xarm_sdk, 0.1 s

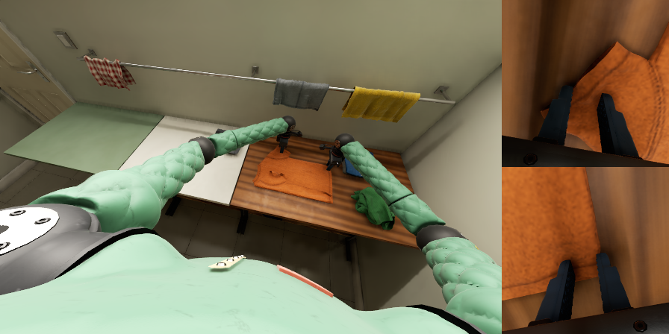R 820 -294 14, 0 0 -100, 100 0 0, 24. L 892 -5 15, 0 0 -100, -100 0 0, 27. Base. Camera 136 15 826, 57 14 -81, 24 -97 0
right.set_servo_cartesian([820.3, -294.4, 14.3, 179.9, -0.1, 90.1])
right.set_gripper_position(184)
left.set_servo_cartesian([892.4, -4.8, 14.7, -179.8, -0.2, -90.1])
left.set_gripper_position(207)
base.move(0.0, 0.0, 0.0)

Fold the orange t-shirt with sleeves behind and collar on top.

right.set_servo_cartesian([817.0, -294.1, 11.4, 179.9, 0.0, 90.2])
right.set_gripper_position(127)
left.set_servo_cartesian([889.2, -4.6, 11.8, -179.9, -0.1, -90.1])
left.set_gripper_position(153)
base.move(0.0, 0.1, 0.0)
